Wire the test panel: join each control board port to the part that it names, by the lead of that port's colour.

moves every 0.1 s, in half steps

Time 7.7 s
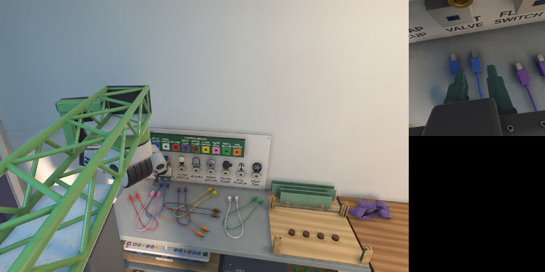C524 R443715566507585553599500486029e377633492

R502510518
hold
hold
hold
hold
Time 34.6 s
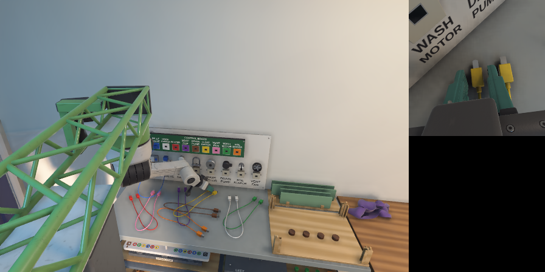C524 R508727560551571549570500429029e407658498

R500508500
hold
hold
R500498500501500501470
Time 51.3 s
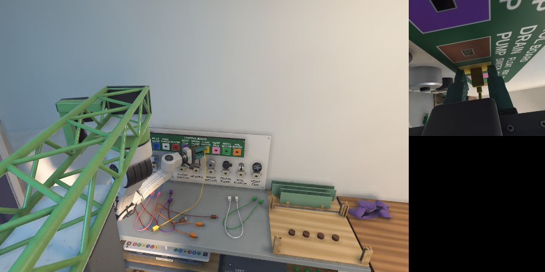C524 R501667570582500558500400500029e407684469

R500500500
hold
R499500499
R490500485
R478498465
R471488437
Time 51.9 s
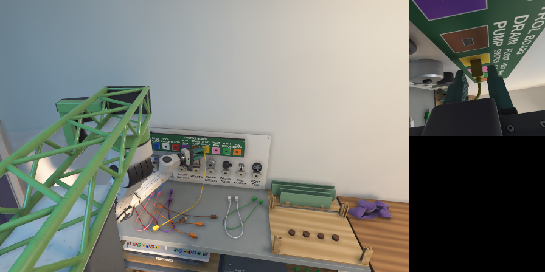C524 R497667565582500558500400500029e406685466

R473478409501500501500e446502435
R480470387503502506500e427486437
R485466379509504511500e418472444
R481474386519508526500
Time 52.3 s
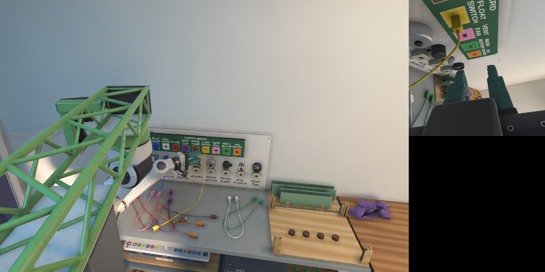C524 R493661542582502557506400495029e392683453

R470486398528514543500
R455502416531518554500
R446514432531522560500
R435526447530524561500
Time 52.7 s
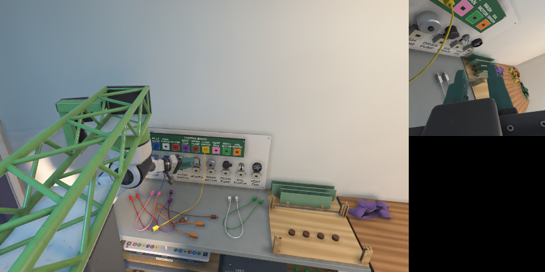C524 R483662526584523549541414471029e373669447

R428534457529526563500
R421540464526528560500
R416544470523530557500
R414550474518532553500
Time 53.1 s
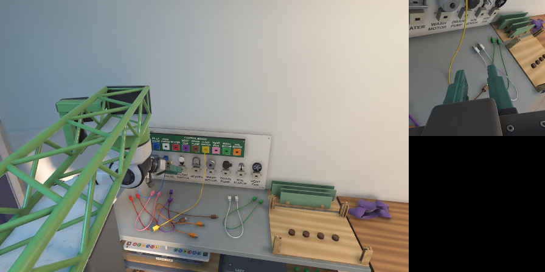C524 R466671518577550539563444446029e358648444

R413554478516534553500e464420491
R413556478516536550500e471430489
R412556480515538548500e480442489
R413560481514542546500e484452493
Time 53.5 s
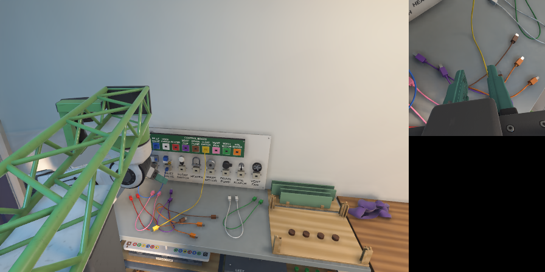C524 R447683514564572527561474425029e351634441

R417562483515544545500e489456500
R425562484515544539500
R432560482514542535500
R449550484509530525500
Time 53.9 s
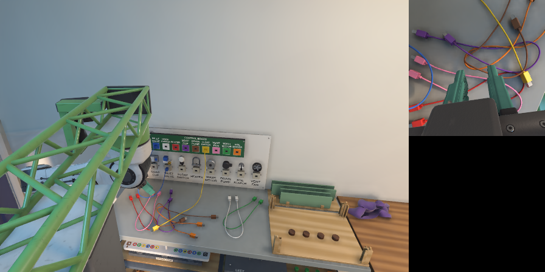C524 R433695511551584518541495409029e350627440

R468536487506516514500
R486520492
R496508496
hold
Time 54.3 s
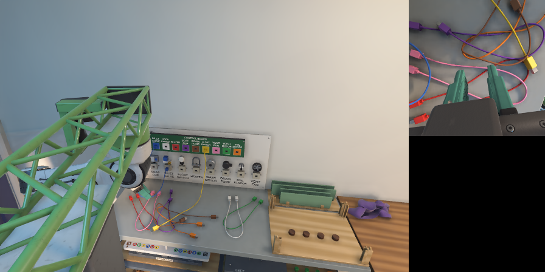C524 R429700509547586517534500406029e349628438

hold
R510486501497498500500
R524474501492494500500
R552474500476488496500e508482568
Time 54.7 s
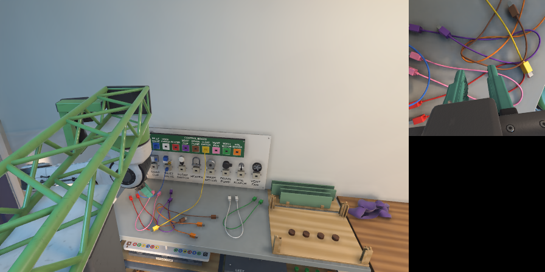C524 R431698509547587516536497407029e349626441

R578484499462480494500e520488601
R595500490456476500500
R597512479461476507500
R591524471481480512500
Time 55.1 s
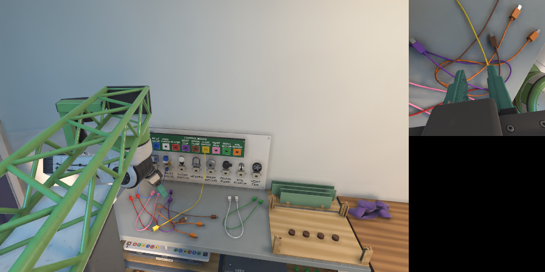C524 R452698506545589497552471420029e356625464

R580532465500486517500
R568540463516490521500
R561544464525492521500
R554552469529494516500
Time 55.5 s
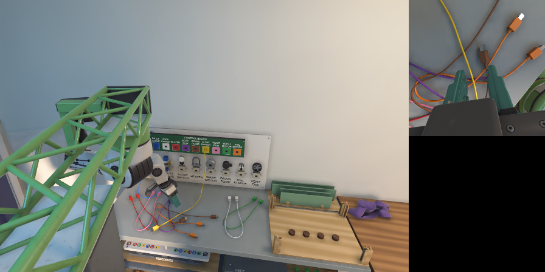C524 R466707498531594511560489421029e367629481

R550556476526494513500
R539548485516496507500
R524536492507498504500
R508520497
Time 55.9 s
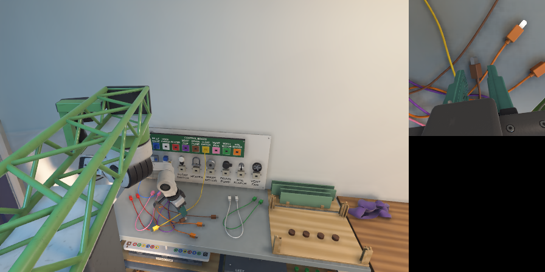C524 R473716495526594521562500422029e376643486

hold
hold
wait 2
R497508503505502491500
R496518504514502480500
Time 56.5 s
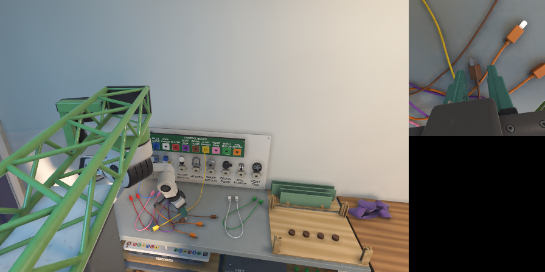C524 R473717496527594522562500422029e376644485

R494526503522502471500
R494530503527502465500
R494532503529502464500
R496530502526502467500
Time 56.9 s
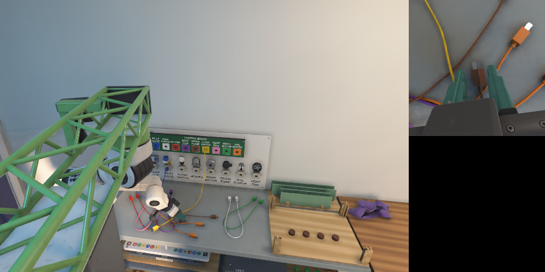C524 R472724497549578538561500421029e365649465

R500524500515502478500
R500516500505500491470
R500508500
hold
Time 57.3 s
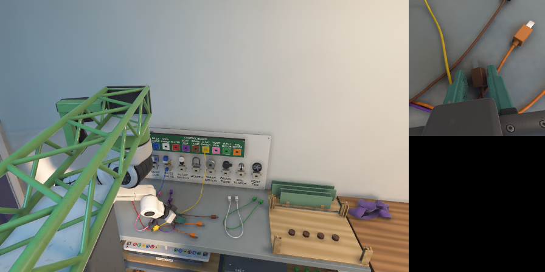C524 R472727497557570543560500420030e363652457

hold
hold
hold
hold
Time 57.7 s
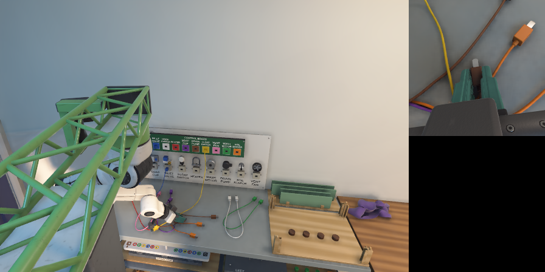C524 R472727497556571543561500420015e363652457

hold
hold
hold
R500482500
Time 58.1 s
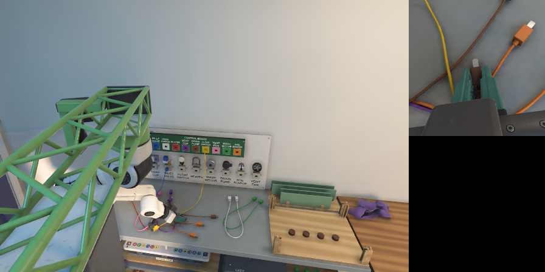C524 R472727497556571543561500420014e363652457

R500458500
R497422503500500497500
R496396510495500490500
R498390523489496473500
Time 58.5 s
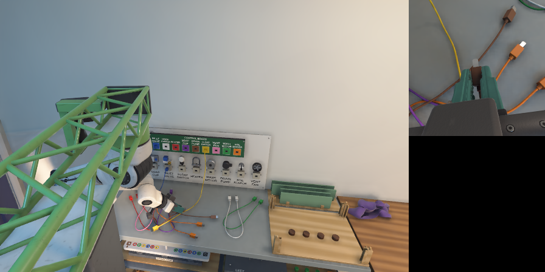C524 R471710498560569541561495421014e360643459

R501396537483490457500
R501408548480484445500
R502416554477482443500
R503424561477478440500
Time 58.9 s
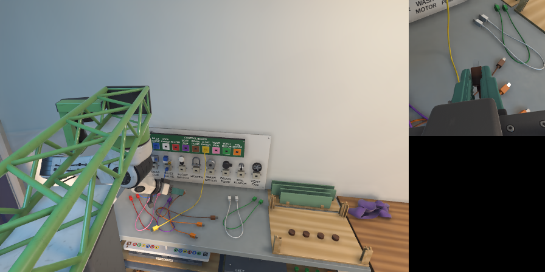C524 R472691508577549540561460431014e355628461

R503430566476474438500
R505436571474472440500
R508440576471472440500
R514448582470474441500
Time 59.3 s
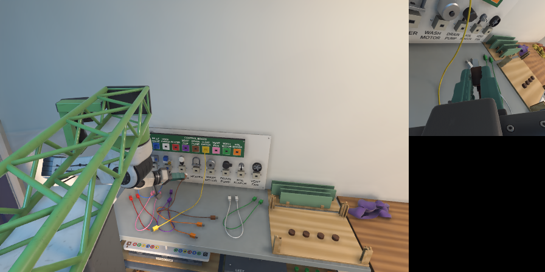C524 R473678524584522549547424454015e356628462

R517456584467476442500
R519462587463480446500
R524466588460486449500
R528472593459492453500
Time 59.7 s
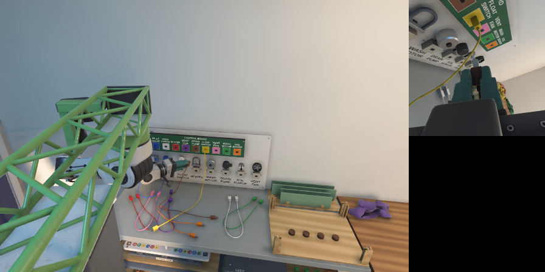C524 R478670542583504556517403483015e362634471

R531478598462494459500
R530486602474496472500
R524492600487498488500
R516498576
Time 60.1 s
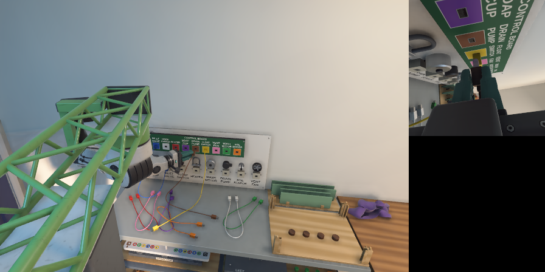C524 R483667563582500557500400500015e372630488

R508502549
R503502523500500500500
hold
hold
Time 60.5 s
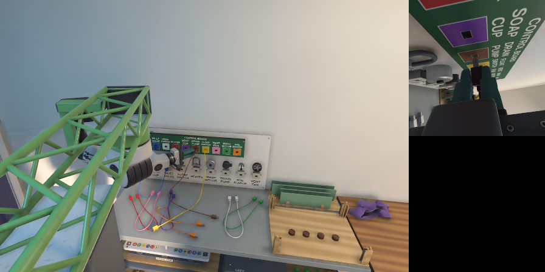C524 R484668568582500557500400500015e376628493

hold
hold
hold
hold
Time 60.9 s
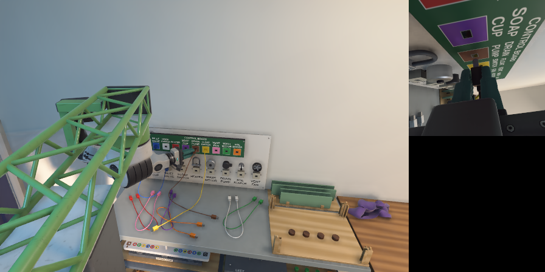C524 R484668567582500557500400500015e376628493

hold
hold
hold
hold
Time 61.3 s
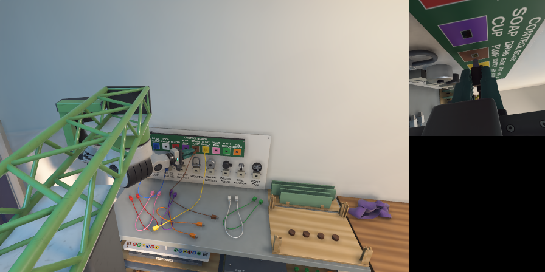C524 R484668567582500557500400500015e376628493

hold
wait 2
R500498500
R500498503500496500500
R499498507499494501500
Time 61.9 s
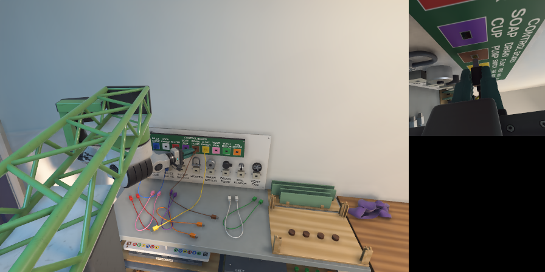C524 R484667568582500558500400500015e376628492

R500498508
R502498510
R503500511
R502500513
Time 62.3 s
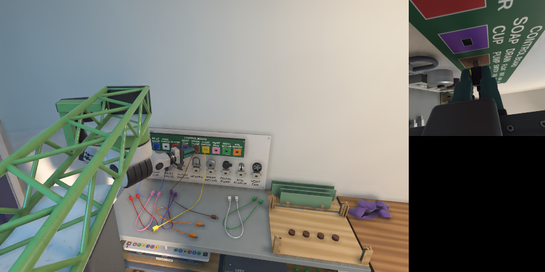C524 R484667570581501559500400501015e377629493

R502498513
R502498513
R500498514
R500498517501498499500
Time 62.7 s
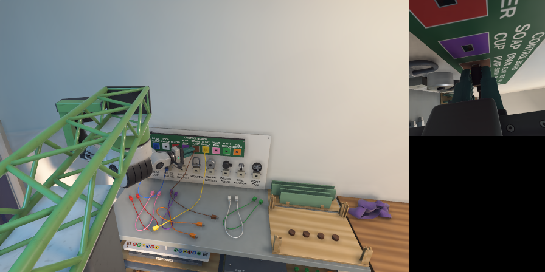C524 R485667572581501558500400501015e378627495

R502498518
R502498518
R502498521
R504498525
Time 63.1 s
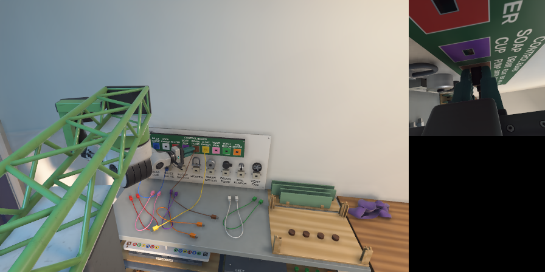C524 R485667572582500558500400500015e379627496

R504498531
R501500501500500500500
R500500503500496500500
R501500501
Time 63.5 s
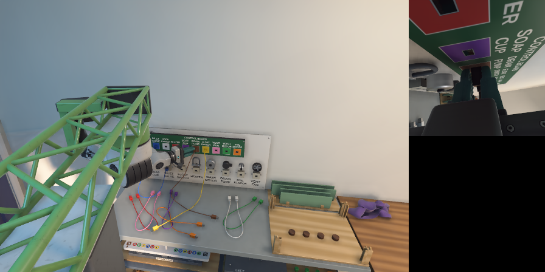C524 R485667572582500557500400500015e379627496

hold
hold
hold
hold
R499498501500496500500
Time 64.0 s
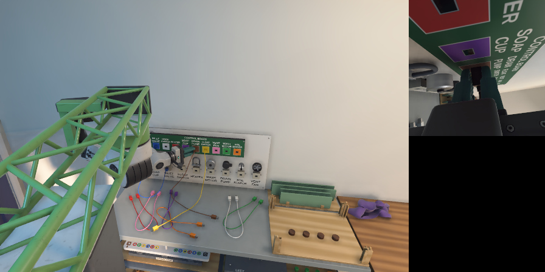C524 R485667572582500558500400500014e379627496

R499498499
hold
R499498499500498500500
hold
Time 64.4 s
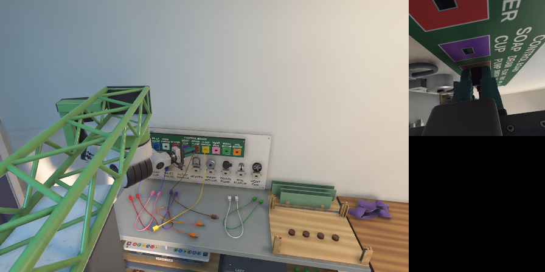C524 R485667572581500559500400500014e378629495

hold
R499498499500500500515
hold
hold
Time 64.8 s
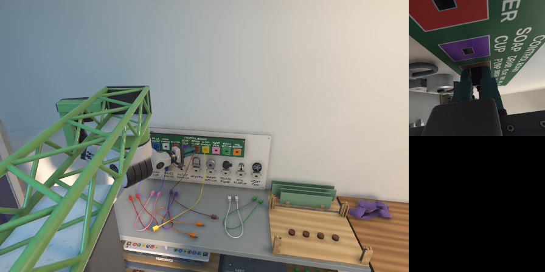C524 R485667572581500559500400500017e378628495

hold
hold
hold
hold
hold
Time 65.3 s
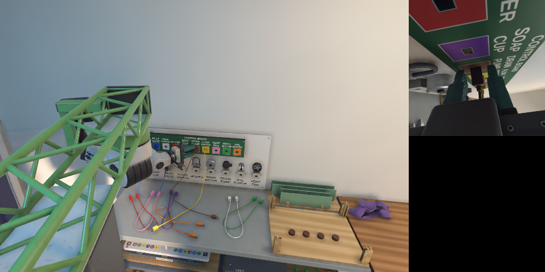C524 R485667572581500559500400500029e378629494

R490498485
R478496468
R459488447500498506500
R450480439500494511500
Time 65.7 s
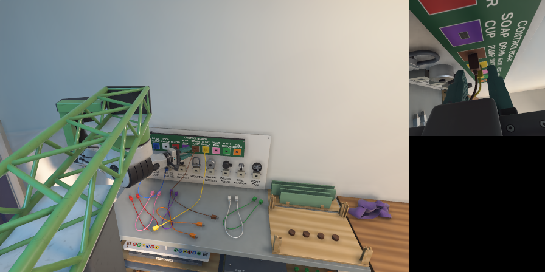C524 R480666566580502560502400500029e372628488

R463482454500488514500
R488490478500484517500e481600418
R504496487500488517500
R504496490503492514500
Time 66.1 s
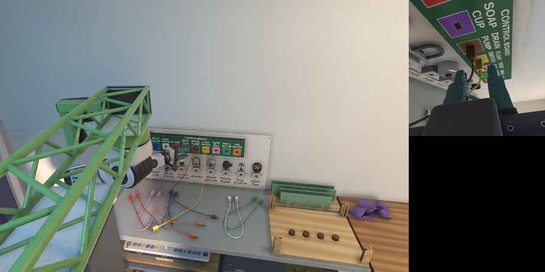C524 R476664559574510567513401501029e367646471

R501496493505492513500e559646423
R498498496505490513500
R500498494508490521500
R501498493512490536500
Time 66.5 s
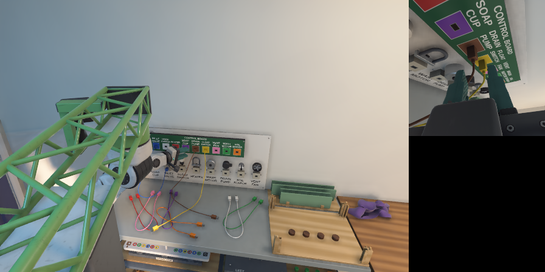C524 R476663558567517573528404497029e378670459

R504498490516492550500
R504498490517494560500
R503498489517500566500
R503496489515504572500
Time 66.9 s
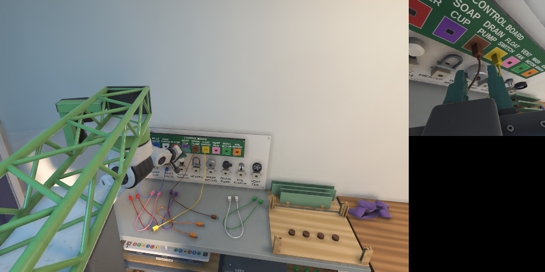C524 R476663556553534577567427486030e382671463

R504498487511510573500e480422583
R505498486506514572500e480402594
R505500483503518572500e491392596
R507500481501520572500e507388597
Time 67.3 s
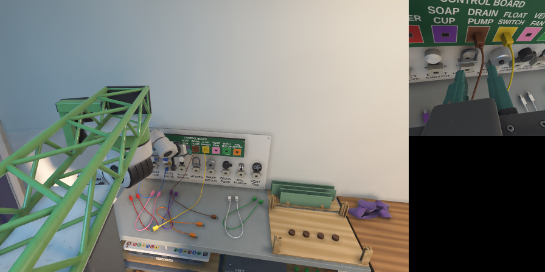C524 R477662552538555575592471474030e378653481

R507500481496522571500e521386594
R505500483493524568500e531386587
R505500483489530567500e536392575
R504502484486532567500e549396568
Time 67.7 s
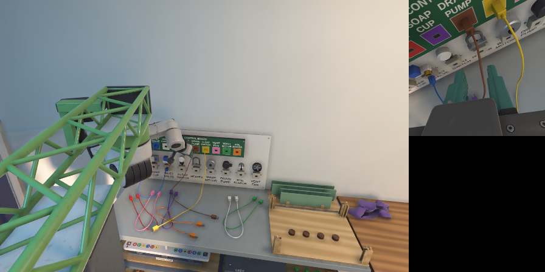C524 R478663549519573566588516456030e384629499

R504502487485534566500e554404559
R505500486483536561500e558412549
R504500484482538560500e559422542
R504500482480540559500e566430538
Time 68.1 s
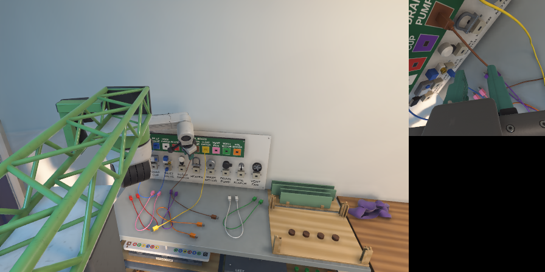C524 R479663546502583555563542435030e396610510

R505502480479542557500
R505500480477544553500
R505504477476544552500
R505502477475546550500
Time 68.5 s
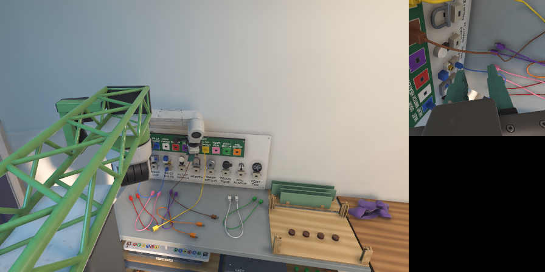C524 R480663541480588542514545412030e409600515

R506502476473548546500
R505504474470550540500
R506504473468552536500
R506506470467554535500e536482506
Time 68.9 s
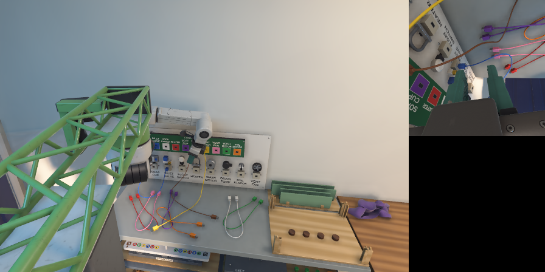C524 R482664536468589533469523408030e419596518

R506506470467556532500e534480505
R505506472467556529500e535462500
R506506470467556526500e530470501
R506506467465558522500e521488501
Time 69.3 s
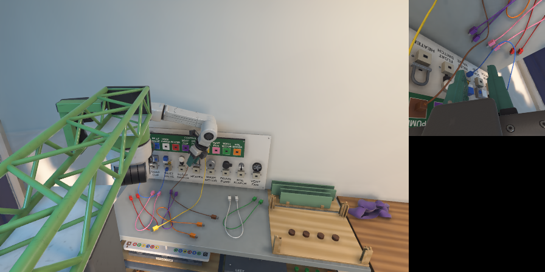C524 R483666529461588526432492427030e426590518

R505508466465560519500e511502503
R505510466465560517500e509506503
R505510466465560514500e506510503
R505510466466562512500e501508501
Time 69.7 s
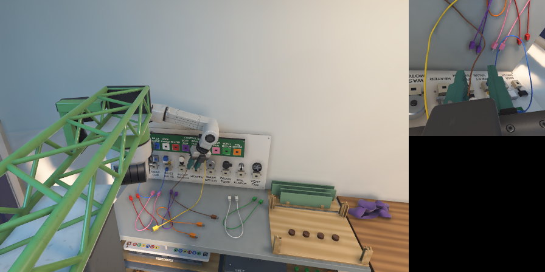C524 R484668522461590520411468468030e428591519

R506510464468562511500e501506501
R505512463468564508500e499510501
R505512463469564507500e496510502
R505514463469564507500e499510501
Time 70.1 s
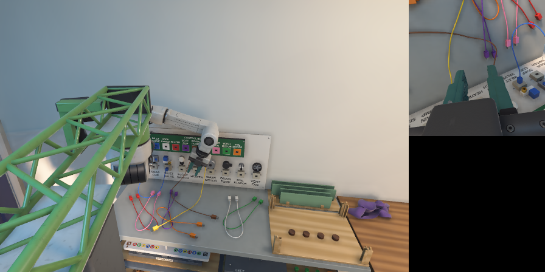C524 R485670516464592518409461513030e428592519

R503514462470564505500e500512500
R503514462469566504500e497512500
R503516462470566502500
R505516463472564504500
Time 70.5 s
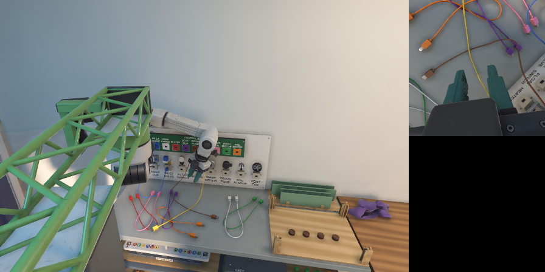C524 R486673508468594514428467561030e428595519

R503516465470564505500
R505516469469564507500
R503516470469562507500e509514503
R502516469466562507500
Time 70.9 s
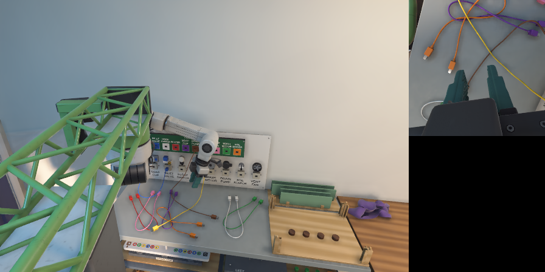C524 R486677500469595506472485595030e429599520

R503524459470558502500
R504536446476550496500
R504540446484534493500
R505534460493516493500
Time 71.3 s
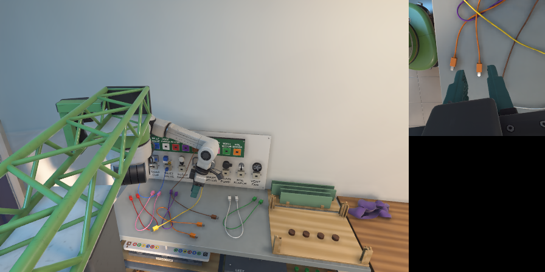C524 R487685490472596501503500600029e430606521

R504522479
hold
R499502499500500500500
R500500500
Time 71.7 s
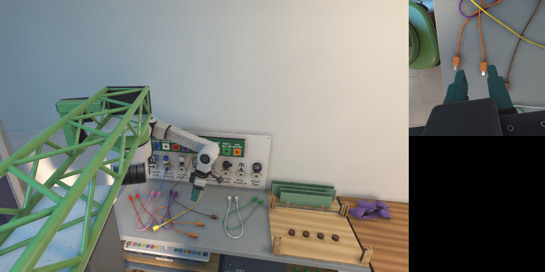C524 R487687488473596501504500600029e431609521

R500498500
R494490500500498500500e494486500
R484476499500494497500
R455478498501484496500
